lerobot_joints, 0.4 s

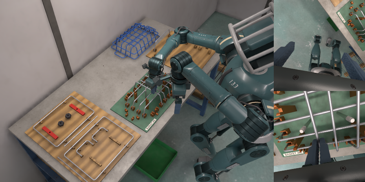R joints 77 38 -79 102 -100 91 -82, 462 -140 110, 3 4 -100, -59 -81 -5, 5. L joints 152 34 -120 96 -41 97 -129, 381 170 429, 0 0 -100, 0 -100 0, 110. Torso joints 378. Base. Camera 495 849 1290, 4 -64 -77, -100 -3 -3
{"right_j1.pos": 76.8, "right_j2.pos": 38.2, "right_j3.pos": -79.4, "right_j4.pos": 101.9, "right_j5.pos": -99.9, "right_j6.pos": 91.5, "right_j7.pos": -81.6, "right_grip.pos": 4, "left_j1.pos": 152.3, "left_j2.pos": 34.4, "left_j3.pos": -120.0, "left_j4.pos": 95.6, "left_j5.pos": -41.3, "left_j6.pos": 97.3, "left_j7.pos": -129.3, "left_grip.pos": 100, "t1.pos": 378.1, "forward.pos": 0.0, "left.pos": 0.0, "turn_left.pos": 0.0}

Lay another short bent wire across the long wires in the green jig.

{"right_j1.pos": 75.3, "right_j2.pos": 38.1, "right_j3.pos": -80.4, "right_j4.pos": 101.5, "right_j5.pos": -101.5, "right_j6.pos": 89.9, "right_j7.pos": -81.8, "right_grip.pos": 0, "left_j1.pos": 152.3, "left_j2.pos": 34.4, "left_j3.pos": -120.0, "left_j4.pos": 95.7, "left_j5.pos": -41.3, "left_j6.pos": 97.2, "left_j7.pos": -129.3, "left_grip.pos": 100, "t1.pos": 378.1, "forward.pos": -0.1, "left.pos": 0.1, "turn_left.pos": 0.0}
